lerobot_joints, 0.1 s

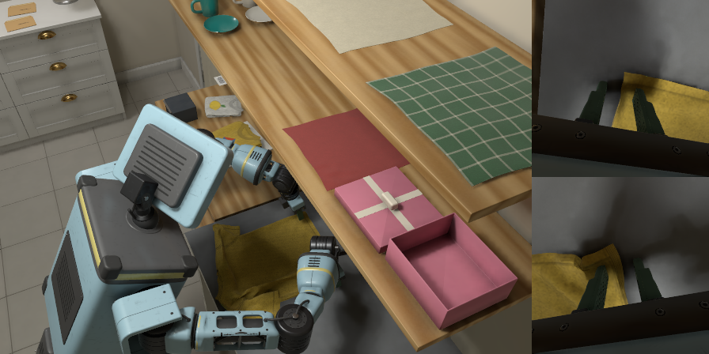R joints 114 27 -94 78 73 -73 55, 645 -154 17, 27 1 -96, 0 -100 -1, 36. L joints 119 23 -103 71 82 -67 51, 666 153 17, 25 -1 -97, 0 -100 1, 36. Torso joints 367. Base. Camera 76 -947 1449, 28 65 -71, 91 -41 -2
{"right_j1.pos": 113.5, "right_j2.pos": 27.1, "right_j3.pos": -93.9, "right_j4.pos": 78.5, "right_j5.pos": 73.4, "right_j6.pos": -72.5, "right_j7.pos": 54.7, "right_grip.pos": 32, "left_j1.pos": 119.1, "left_j2.pos": 22.9, "left_j3.pos": -103.5, "left_j4.pos": 70.8, "left_j5.pos": 82.4, "left_j6.pos": -66.8, "left_j7.pos": 51.2, "left_grip.pos": 33, "t1.pos": 366.9, "forward.pos": 0.0, "left.pos": 0.0, "turn_left.pos": 0.0}

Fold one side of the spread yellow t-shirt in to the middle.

{"right_j1.pos": 113.4, "right_j2.pos": 27.0, "right_j3.pos": -94.0, "right_j4.pos": 78.2, "right_j5.pos": 73.4, "right_j6.pos": -72.4, "right_j7.pos": 54.6, "right_grip.pos": 32, "left_j1.pos": 119.0, "left_j2.pos": 22.9, "left_j3.pos": -103.5, "left_j4.pos": 70.7, "left_j5.pos": 82.3, "left_j6.pos": -66.7, "left_j7.pos": 51.3, "left_grip.pos": 33, "t1.pos": 366.9, "forward.pos": -0.2, "left.pos": 0.2, "turn_left.pos": 0.0}
